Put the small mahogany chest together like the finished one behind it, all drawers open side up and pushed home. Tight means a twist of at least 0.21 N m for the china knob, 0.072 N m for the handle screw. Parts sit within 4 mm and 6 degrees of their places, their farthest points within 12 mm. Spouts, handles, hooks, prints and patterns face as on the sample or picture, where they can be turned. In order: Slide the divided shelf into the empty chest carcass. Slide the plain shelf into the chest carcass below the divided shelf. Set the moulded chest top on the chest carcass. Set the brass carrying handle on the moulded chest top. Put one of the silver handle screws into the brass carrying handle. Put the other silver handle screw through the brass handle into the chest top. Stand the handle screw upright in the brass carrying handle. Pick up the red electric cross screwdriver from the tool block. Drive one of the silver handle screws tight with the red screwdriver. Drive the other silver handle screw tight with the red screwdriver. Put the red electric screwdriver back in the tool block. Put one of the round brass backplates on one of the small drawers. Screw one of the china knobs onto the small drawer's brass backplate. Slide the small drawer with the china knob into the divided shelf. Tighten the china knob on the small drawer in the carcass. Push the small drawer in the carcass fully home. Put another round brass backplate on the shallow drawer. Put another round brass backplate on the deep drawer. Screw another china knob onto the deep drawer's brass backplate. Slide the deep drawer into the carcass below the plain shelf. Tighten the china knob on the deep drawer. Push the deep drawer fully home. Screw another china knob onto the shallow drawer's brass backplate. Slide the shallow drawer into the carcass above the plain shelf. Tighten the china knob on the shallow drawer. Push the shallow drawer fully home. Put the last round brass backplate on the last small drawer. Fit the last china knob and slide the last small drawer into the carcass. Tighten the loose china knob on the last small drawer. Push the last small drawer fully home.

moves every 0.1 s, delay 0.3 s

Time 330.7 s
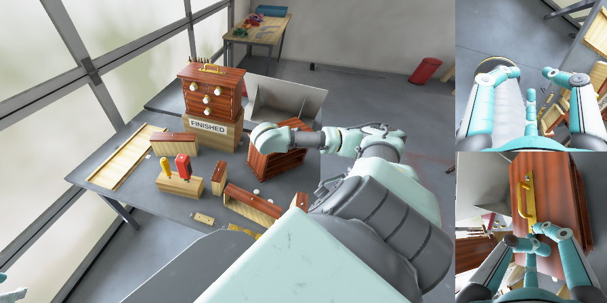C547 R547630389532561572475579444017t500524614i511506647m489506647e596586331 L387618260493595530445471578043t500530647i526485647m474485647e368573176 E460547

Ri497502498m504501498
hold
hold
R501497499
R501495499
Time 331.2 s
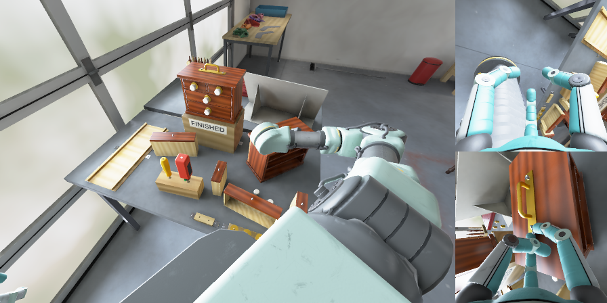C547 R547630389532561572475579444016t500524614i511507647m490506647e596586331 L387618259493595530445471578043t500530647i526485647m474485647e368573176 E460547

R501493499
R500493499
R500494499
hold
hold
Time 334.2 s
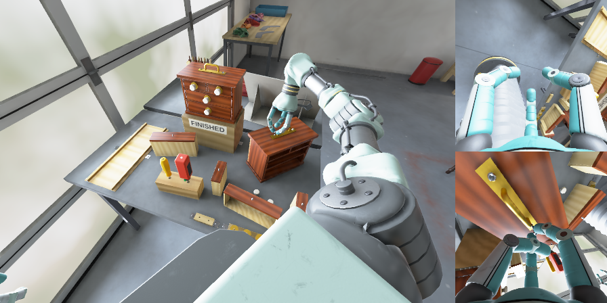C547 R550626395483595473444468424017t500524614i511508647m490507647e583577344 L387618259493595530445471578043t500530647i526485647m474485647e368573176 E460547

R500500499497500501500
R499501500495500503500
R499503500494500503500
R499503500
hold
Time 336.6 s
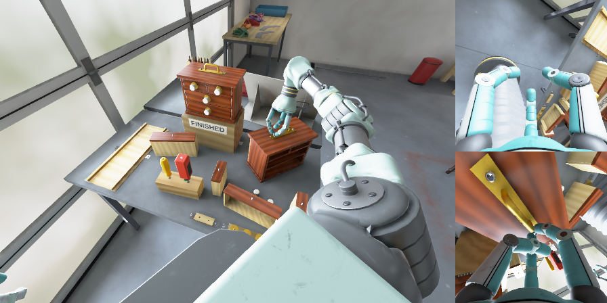C547 R550629395480592468445462426017t500524614i511508647m490507647e578578346 L387618259493595530445471578043t500530647i526485647m474485647e368573176 E460547

hold
R499499498
R499499497
hold
R500498496
hold
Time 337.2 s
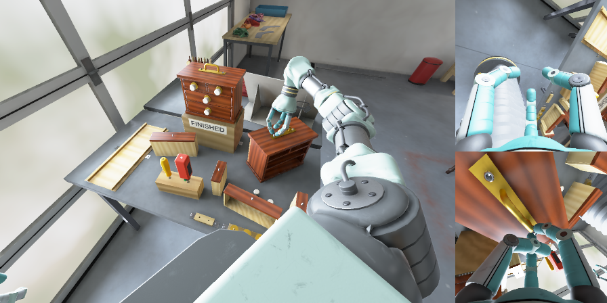C547 R550629395480592468445462426017t500524614i511508647m490507647e579578346 L387618259493595530445471578043t500530647i526485647m474485647e368573176 E460547

hold
hold
hold
hold
R500499499
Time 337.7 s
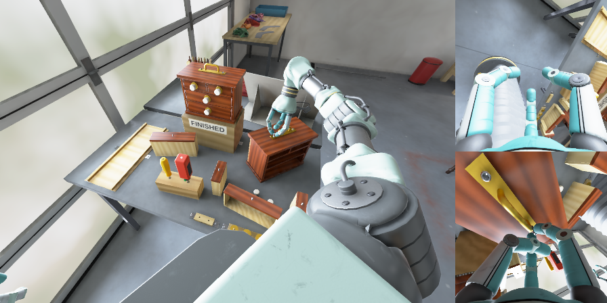C547 R550629394480592468445462426017t500524614i511508647m490507647e580578345 L387618259493595530445471578043t500530647i526485647m474485647e368573176 E460547

hold
R500500499
R500500499
R500501499
hold
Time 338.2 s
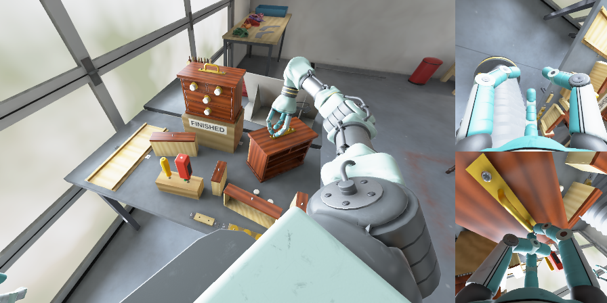C547 R550629395480592468445462426017t500524614i511508647m490507647e579578345 L387618259493595530445471578043t500530647i526485647m474485647e368573176 E460547

hold
R501499498
hold
hold
hold
R500499498
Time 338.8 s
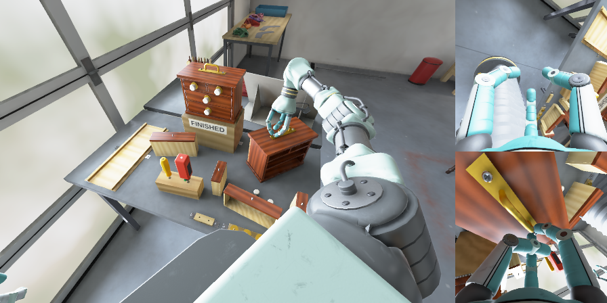C547 R550630395480592468445462426017t500524614i511508647m490507647e579578345 L387618259493595530445471578043t500530647i526485647m474485647e368573176 E460547

R500500498
R500501498
R500501499
hold
hold
hold
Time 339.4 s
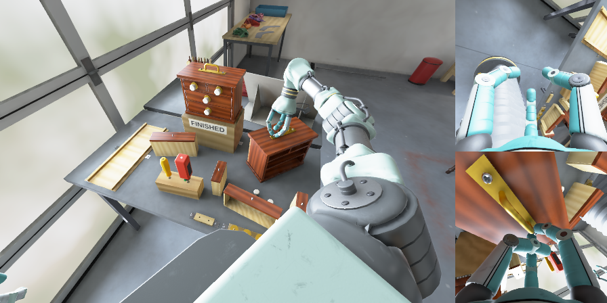C547 R550631395480592468445462426017t500524614i511508647m490507647e579579345 L387618259493595530445471578043t500530647i526485647m474485647e368573176 E460547

Rt500500499i503502500m497502500
hold
Ri503502500m497502500
Ri503501500m497502500
Rt500500501i503501500m496501500
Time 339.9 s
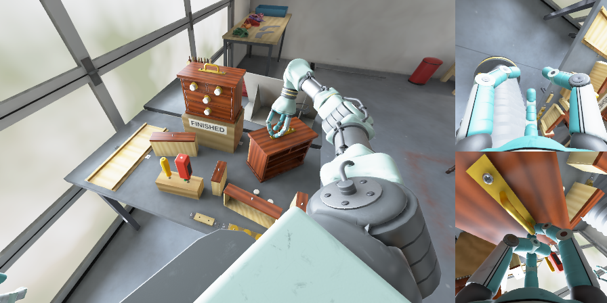C547 R550631395480592468445462426019t500524614i512508647m489507647e579579345 L387618259493595530445471578043t500530647i526485647m474485647e368573176 E460547

Rm497501500
Ri502500500
Rt500500499
hold
hold
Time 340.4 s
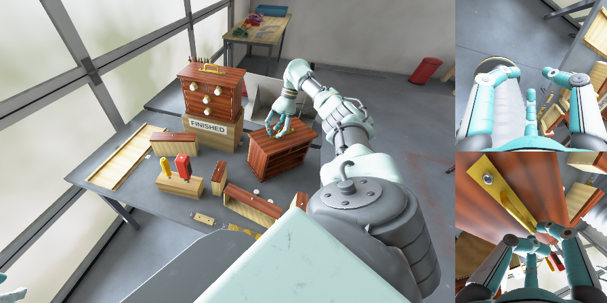C547 R550631395480592468445462426026t500524614i517510647m484510647e579579345 L387618259493595530445471578043t500530647i526485647m474485647e368573176 E460547

R500494498t500500501
R500489497
R498482496
R497477495
R495474493
R495473492
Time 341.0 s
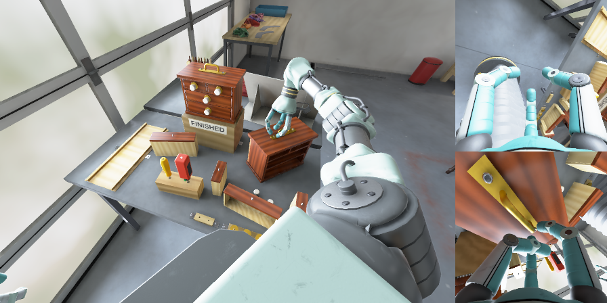C547 R550627395480593468445462425026t500524614i517510647m484510647e580577345 L387618259493595530445471578043t500530647i526485647m474485647e368573176 E460547

R496480493
hold
hold
hold
R500498499
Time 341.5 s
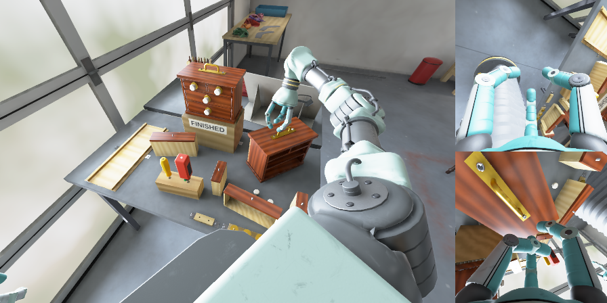C547 R548620393480593468445462425026t500524614i517510647m484510647e582573345 L387618259493595530445471578043t500530647i526485647m474485647e368573176 E460547

hold
hold
Rt500496505i503501501m497501501
Rt500476525i515509505m484509505
Rt500443536i535520505m465520505
Rt500415527i546526499m454527499
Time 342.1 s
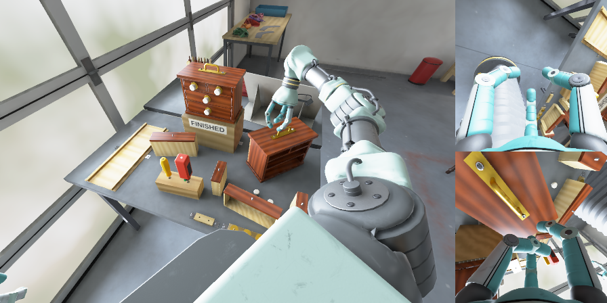C547 R548620393480592468445462426026t500524616i517510647m483510647e582573345 L387618259493595530445471578043t500530647i526485647m474485647e368573176 E460547

Rt500421508i539522495m461523495
Rt500453496
Rt500478494
hold
Ri501501499
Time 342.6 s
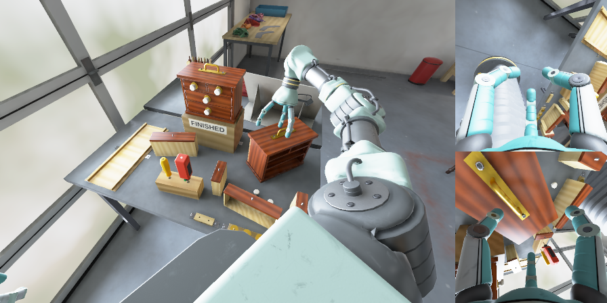C547 R548620393480592468445462426138t500426650i568539648m432539648e582573345 L387618259493595530445471578043t500530647i526485647m474485647e368573176 E460547

R497494497500501500500t500512499i493497499m506496499
R492485495500504498500t500513500i490495500m510494500
R484477492501507497500t500511499i491495499m509494499
R476472489501510495500t500507500i491494500m509495500
R467471485502512494500t500505500i490494500m509495500
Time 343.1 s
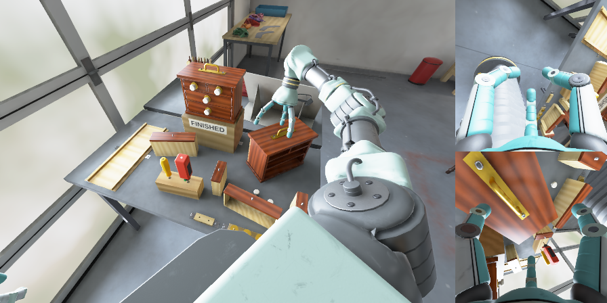C547 R547618392480593468444462426130t500429647i564537647m436537647e582572345 L387618259493595530445471578043t500530647i526485647m474485647e368573176 E460547

R460473482501515493500t500505500i490494500m510494500
R453477480502517492500t500505500i490494500m509494500
R449483478502518492500t500506500i490494500m510494500
R446489477502519492500t500507500i490494500m510494500
R445495476502519493500t500508500i490494500m510494500
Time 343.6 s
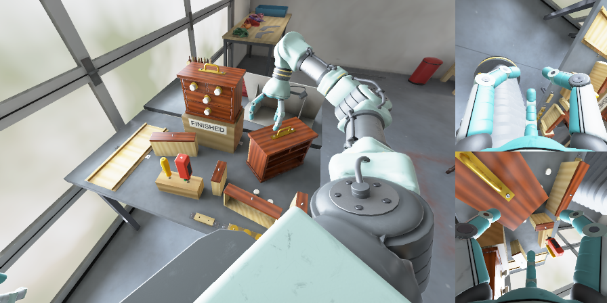C547 R532607387484595474426471439099t500439647i548528647m451528647e582567346 L387618259493595530445471578043t500530647i526485647m474485647e368573176 E460547

R445500476503519493500t500509500i491495500m510494500
R445503476503519493500t500509500i496498500m505498500
R445506477503519493500t500509500i496498500m504498500
R445507477503520494500t500503500i498499500
R446509477503520494500t500508499i487493497m513492497
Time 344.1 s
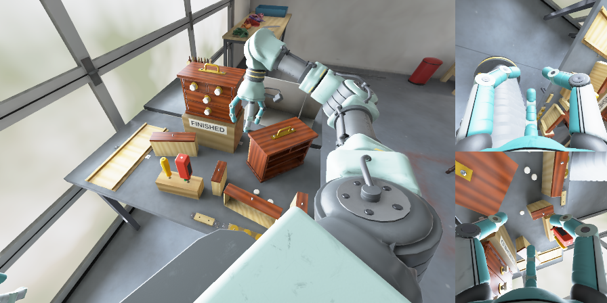C547 R509606378489598482410482461071t500452647i536521647m464521647e574566350 L387618259493595530445471578043t500530647i526485647m474485647e368573176 E460547

R447511477504519495500t500503500i499499500m501499500
R447512477504519495500t500505500
R447514477504519495500m495503501
R448515478504519495500e450509506
R450516479504519496500
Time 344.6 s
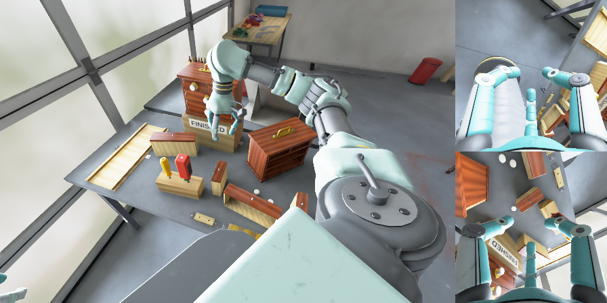C547 R486611369494599489401492487061t500460647i532518647m468518647e558568355 L387618259493595530445471578043t500530647i526485647m474485647e368573176 E460547

R453516480505518496500
R458516482505517497500
R464515485504515497500
R471513488503513498500
R480509492502510499500
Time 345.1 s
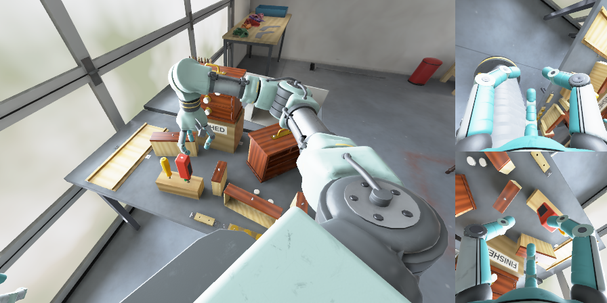C547 R466619361498600497401499513062t500461647i533519647m466519647e538570357 L387618259493595530445471578043t500530647i526485647m474485647e368573176 E460547

R490505495
R497501498501502500500
hold
hold
hold
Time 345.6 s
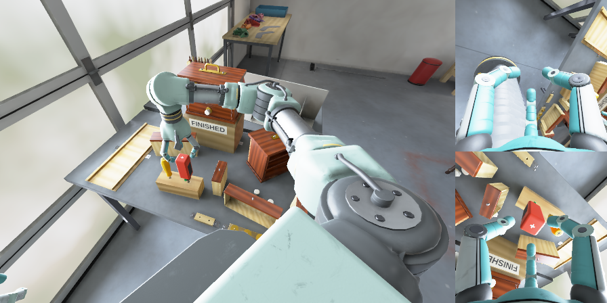C547 R459622358500600499403500524062t500461647i534519647m466519647e530571357 L387618259493595530445471578043t500530647i526485647m474485647e368573176 E460547

hold
hold
R502499500
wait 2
R502512500
R502526500
R502539500
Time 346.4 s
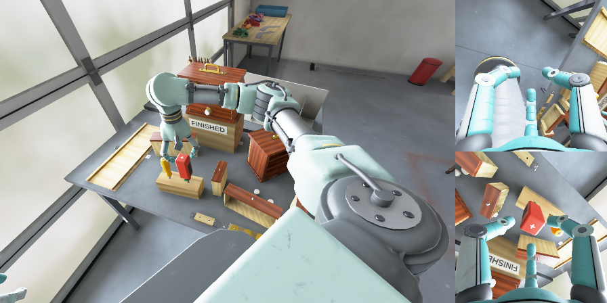C547 R459622359500600499403500523062t500461647i534519647m466519647e530571357 L387618259493595530445471578043t500530647i526485647m474485647e368573176 E460547

R502542500e499532492
R502538499e498531491
R502532499
R501520499
hold
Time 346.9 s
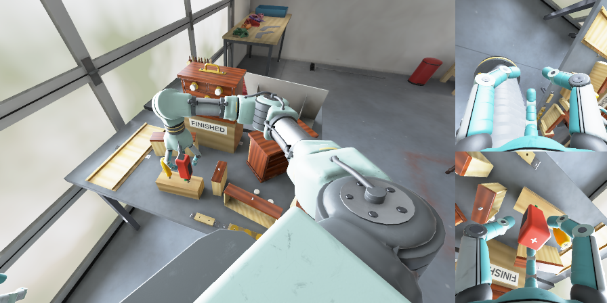C547 R460638359500600499403500523062t500461647i534519647m466519647e530581354 L387618259493595530445471578043t500530647i526485647m474485647e368573176 E460547

hold
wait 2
Rt500505500i495498500m505497500
hold
Rt500505500i495497500
Rt500505500i495497500m505497500
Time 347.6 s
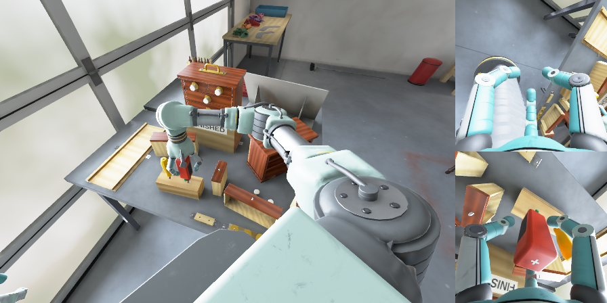C547 R460642359500600499403500523061t500461647i533519647m466519647e530585353 L387618259493595530445471578043t500530647i526485647m474485647e368573176 E460547

Rt500505500i495497500m505497500
Rt500505500i500500499m505497500
Rt500505500i500500499m500500499
Rt500505500m500501499
Rt500505500
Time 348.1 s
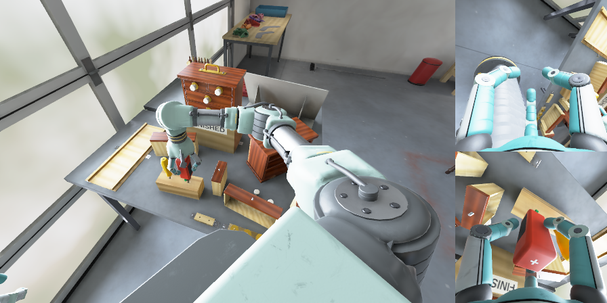C547 R459642359500600499403500523046t500470647i528516647m473515647e530585353 L387618259493595530445471578043t500530647i526485647m474485647e368573176 E460547

Rt500505500i500501500
Rt500505500
Rt500506497i491495497m509495497
Rt500511494i481489493m519489492
Rt500517491i475485488m525486487
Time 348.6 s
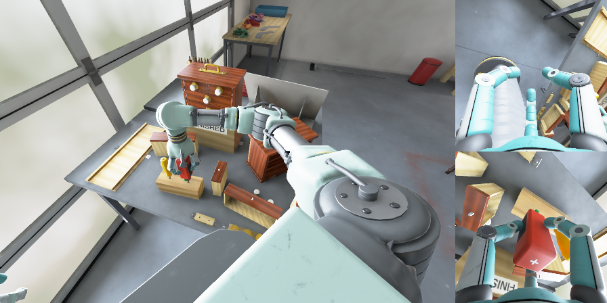C547 R460642359500600499403500523043t500477647i529517647m472516646e530585353 L387618259493595530445471578043t500530647i526485647m474485647e368573176 E460547

Rt500516492i476487489m524487488
Ri476489489m523488489
hold
hold
hold
